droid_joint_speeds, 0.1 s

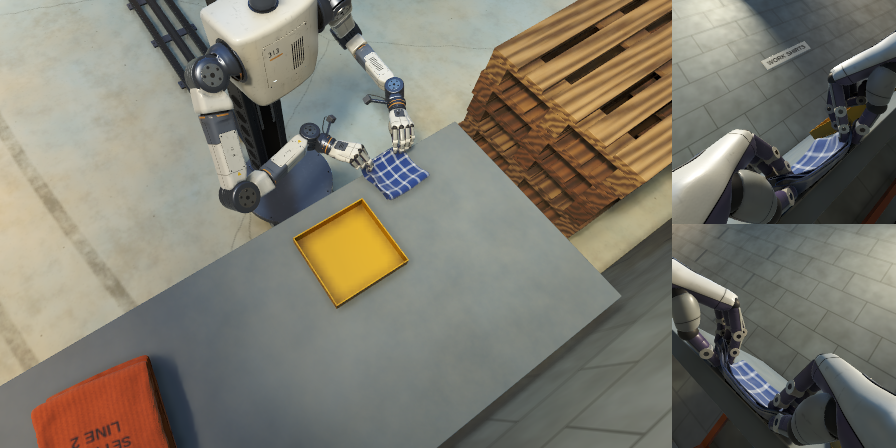R joints 41 23 -102 115 -51 -78 94, 430 69 824, 70 27 -66, 62 24 75, 1, tips 14 35 126, 25 49 125, 3 52 127, -10 43 56, -22 42 51. L joints -23 30 0 117 106 -27 -79, 448 186 823, 59 -47 -66, -51 41 -75, 1, tips 16 -41 123, 22 -57 125, 4 -57 125, -12 -52 122, -28 -54 109. Torso joints 664. Base. Camera 878 -531 2006, -28 29 -91, 68 73 2

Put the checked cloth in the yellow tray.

[0.16, 0.04, 0.17, 0.26, 0.50, 0.00, -0.26, 1.00, 0.000, 0.000, 0.000, 0.000, 0.000, 0.000, 0.000, 0.000, 0.000, 0.000, 0.000, 0.000, 0.000, 0.000, 0.000, 0.20, 0.71, -0.39, 0.26, -0.94, 0.54, 1.43, 0.99, 0.000, 0.000, 0.000, 0.000, 0.000, 0.000, 0.000, 0.000, 0.000, 0.000, 0.000, 0.000, 0.000, 0.000, 0.000, 0.003, 0.000, 0.000, 0.00]
